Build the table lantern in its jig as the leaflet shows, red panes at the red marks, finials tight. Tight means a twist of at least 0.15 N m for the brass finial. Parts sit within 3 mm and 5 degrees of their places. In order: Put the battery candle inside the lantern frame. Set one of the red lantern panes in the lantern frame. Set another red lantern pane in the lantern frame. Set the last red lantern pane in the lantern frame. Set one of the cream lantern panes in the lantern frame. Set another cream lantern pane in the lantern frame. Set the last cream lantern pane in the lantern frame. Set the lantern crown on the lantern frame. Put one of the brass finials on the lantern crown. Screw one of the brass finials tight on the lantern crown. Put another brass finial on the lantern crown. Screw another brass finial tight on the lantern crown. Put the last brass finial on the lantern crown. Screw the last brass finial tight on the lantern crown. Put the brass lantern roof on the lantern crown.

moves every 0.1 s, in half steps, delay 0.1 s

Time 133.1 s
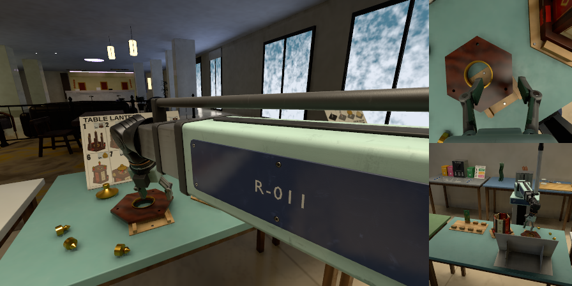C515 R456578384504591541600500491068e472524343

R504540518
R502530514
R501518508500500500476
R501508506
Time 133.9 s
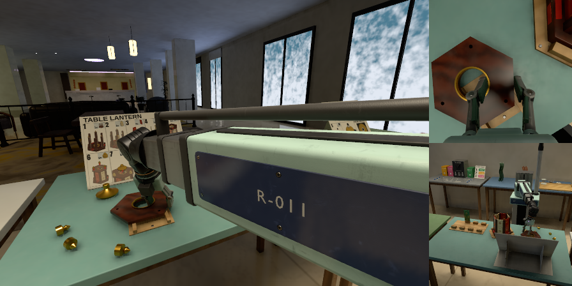C515 R457585387504591541600500491052e472531346

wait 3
R500484500
R503464502500498500500
R514428511499486502500
R528400519499476502500
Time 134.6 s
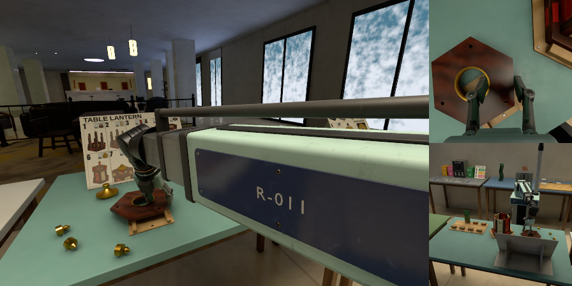C515 R457582387504591540600500492052e472529346

R541380529500466500500
R547372534502460501500
R550372536502456501500
R555374540502454501500
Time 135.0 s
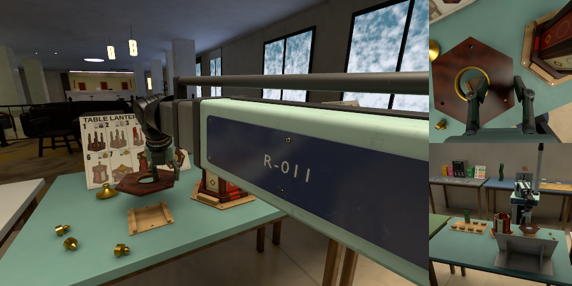C515 R463562392495592540599500511052e480514349

R563382546503454500500
R573392553503452500500
R585408560501452498500
R595424567500452500500
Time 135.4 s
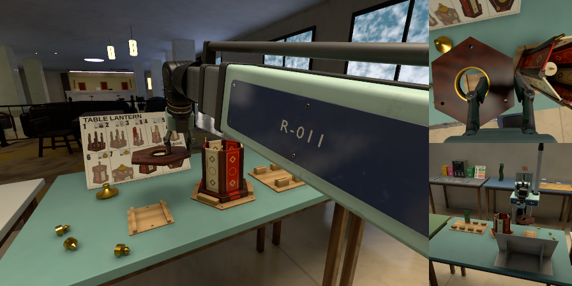C515 R474543399485591538593500537052e494498356

R602444573500452500500
R609460578502452501500
R615476580502454501500
R616486582500456500500
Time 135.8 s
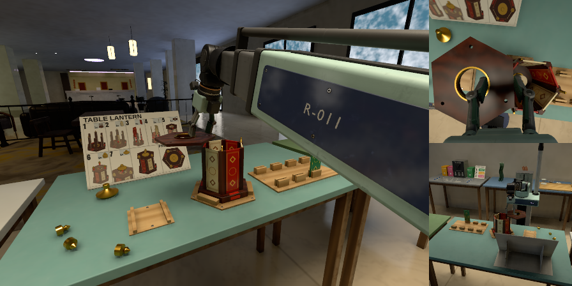C515 R491534411475591532579500561052e511489369

R612494578500458500500
R604500572500460500500
R585510557500468500500
R563518543501476498500
